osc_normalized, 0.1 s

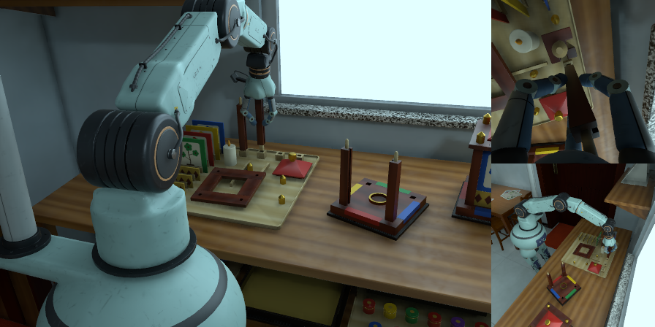R 717 69 132, 15 10 -98, 70 -71 3, 19, tips 0 -18 146, 15 9 146, -15 9 146. Base. Camera -539 -408 660, 82 35 -45, 36 -93 -6

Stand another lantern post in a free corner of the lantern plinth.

[-0.029, -0.047, 0.101, 0.004, -0.013, 0.093, 0.94, 0.000, 0.006, 0.000, 0.000, 0.000, 0.000, 0.000, -0.006, 0.000, 0.000, 0.000, 0.000]
